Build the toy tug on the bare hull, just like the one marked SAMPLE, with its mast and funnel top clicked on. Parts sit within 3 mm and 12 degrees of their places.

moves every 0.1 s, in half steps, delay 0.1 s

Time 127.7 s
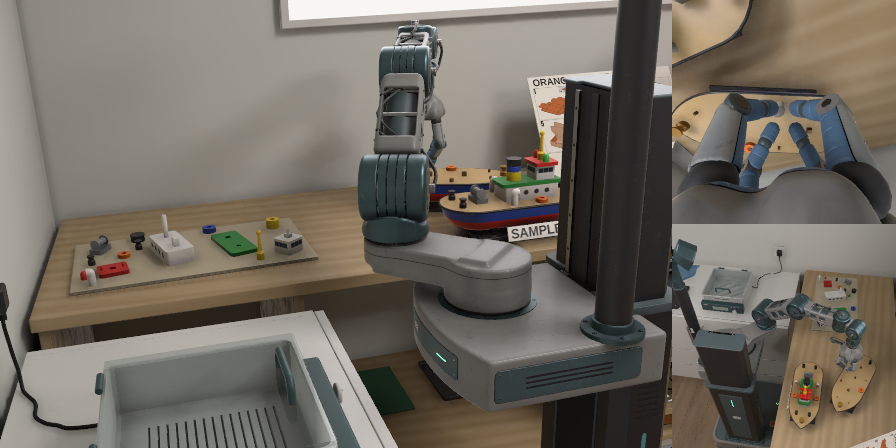C519 R542604671500600500436500577027t500477658i523500658m500523657r478500657e527544600

R388476438501470503500
R391482437500466504500
R389488436500464504500
R386492437500464504500
R386494437502464505500
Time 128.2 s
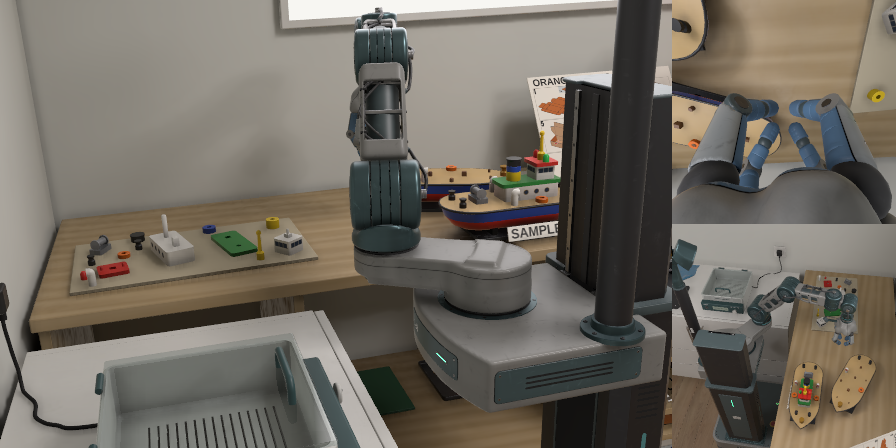C519 R509597653498600501415498552027t500477658i523500658m500523658r478500657e513533579

R389498436503462504500
R389500436503462504500
R387500435503462504500
R388500438503462504500
R388502438503460504500
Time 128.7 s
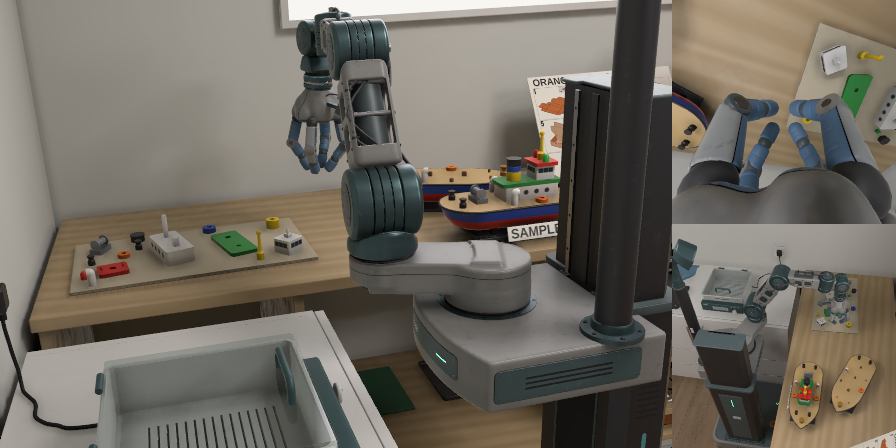C519 R479596636494600502402494520027t500477658i523500658m500523658r478500657e503530565

R388504438503458504500
R388504438504458505500
R388506438504456505500
R389506436505452503500
R389508436507450504500
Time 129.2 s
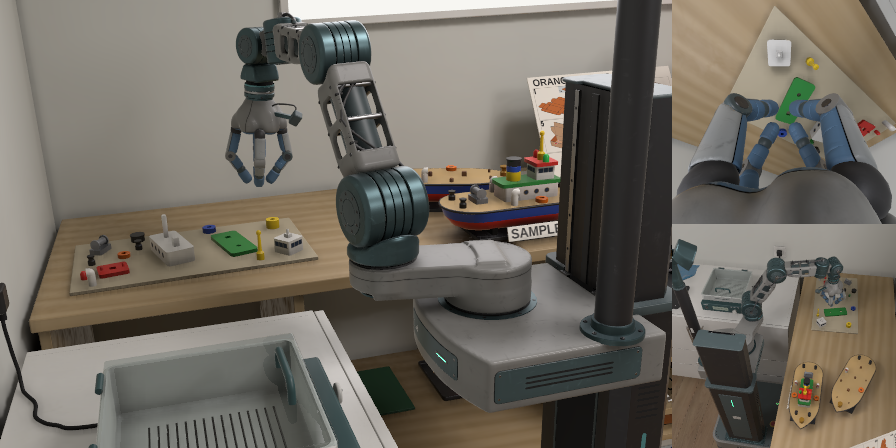C519 R448597619491600502403491479027t500477658i523500658m500523658r478500657e493531557

R388510438507450504500
R388512438508450502500
R390514439508450502500
R388514438507452504500
R388516438507456504500
